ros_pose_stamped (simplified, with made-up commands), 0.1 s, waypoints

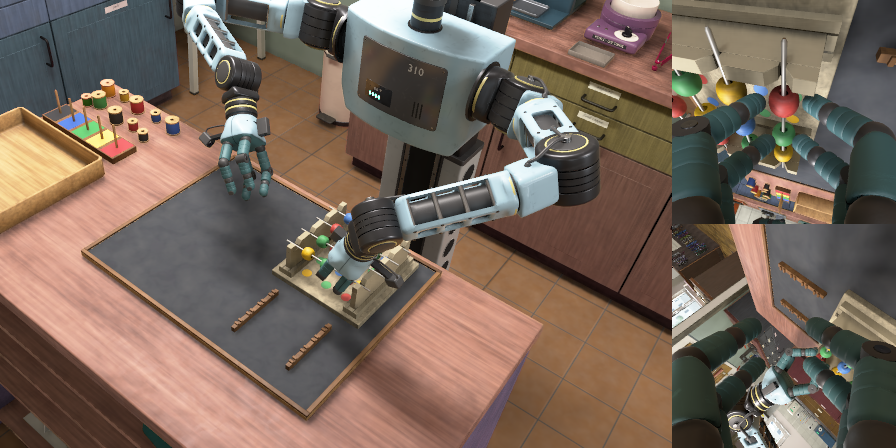R 482 -75 170, 55 62 -56, -71 0 -70, 33, tips 19 -25 131, 19 24 131, -19 24 131, -19 -24 131. L 466 134 89, -24 -39 -89, 97 -1 -26, 27, tips 19 22 131, 19 -22 131, -19 -15 129, -19 15 129. Base. Camera 1174 576 949, -62 -41 -67, -61 79 8
right_pose: {position: {x: 0.4824, y: -0.0746, z: 0.1698}, orientation: {x: -0.705, y: 0.531, z: -0.040, w: 0.469}}
right_gripper: {position: 0.0326}
right_thumb: {thumb_x: 0.0186, thumb_y: -0.0245, thumb_z: 0.1311}
right_index: {index_x: 0.0186, index_y: 0.0243, index_z: 0.1311}
right_middle: {middle_x: -0.0186, middle_y: 0.0243, middle_z: 0.1313}
right_ring: {ring_x: -0.0186, ring_y: -0.0240, ring_z: 0.1311}
left_pose: {position: {x: 0.4661, y: 0.1336, z: 0.0885}, orientation: {x: 0.671, y: 0.703, z: -0.231, w: 0.048}}
left_gripper: {position: 0.0271}
left_thumb: {thumb_x: 0.0185, thumb_y: 0.0216, thumb_z: 0.1313}
left_index: {index_x: 0.0186, index_y: -0.0217, index_z: 0.1310}
left_middle: {middle_x: -0.0186, middle_y: -0.0149, middle_z: 0.1292}
left_ring: {ring_x: -0.0186, ring_y: 0.0152, ring_z: 0.1294}
base: {forward: 0.0000, left: 0.0000, turn_left: 0.000}

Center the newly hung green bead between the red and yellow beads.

right_pose: {position: {x: 0.4825, y: -0.0747, z: 0.1696}, orientation: {x: -0.706, y: 0.529, z: -0.044, w: 0.468}}
right_gripper: {position: 0.0327}
right_thumb: {thumb_x: 0.0186, thumb_y: -0.0246, thumb_z: 0.1311}
right_index: {index_x: 0.0186, index_y: 0.0244, index_z: 0.1310}
right_middle: {middle_x: -0.0186, middle_y: 0.0241, middle_z: 0.1313}
right_ring: {ring_x: -0.0186, ring_y: -0.0236, ring_z: 0.1308}
left_pose: {position: {x: 0.4661, y: 0.1336, z: 0.0985}, orientation: {x: 0.670, y: 0.706, z: -0.227, w: 0.045}}
left_gripper: {position: 0.0292}
left_thumb: {thumb_x: 0.0185, thumb_y: 0.0225, thumb_z: 0.1314}
left_index: {index_x: 0.0186, index_y: -0.0230, index_z: 0.1310}
left_middle: {middle_x: -0.0186, middle_y: -0.0209, middle_z: 0.1302}
left_ring: {ring_x: -0.0186, ring_y: 0.0202, ring_z: 0.1304}
base: {forward: 0.0006, left: -0.0003, turn_left: -0.001}
